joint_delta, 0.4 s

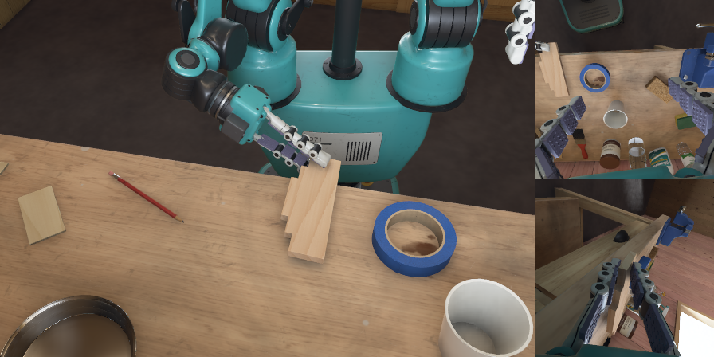R joints 26 10 165 68 91 -6, 357 -74 10, 39 84 -38, 7 39 92, 19. L joints 1 3 71 0 90 -1, 456 189 281, 0 0 -100, 0 100 0, 116. Torso joints 9. Camera 914 -105 602, -66 -5 -75, -5 100 -3

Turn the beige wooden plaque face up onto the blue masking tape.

R488426396494490504488
